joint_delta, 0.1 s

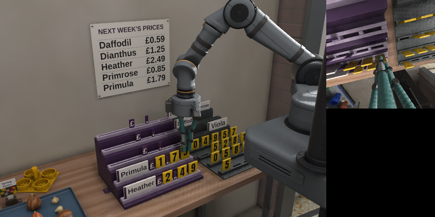R joints 48 -95 45 102 -10 39 6, 431 162 103, 0 0 -100, 50 -86 0, 11. Torso joints 823. Base. Camera -351 717 623, 80 -48 -36, -52 -86 -2

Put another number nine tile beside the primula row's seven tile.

R507497513502511478499510 B500500500
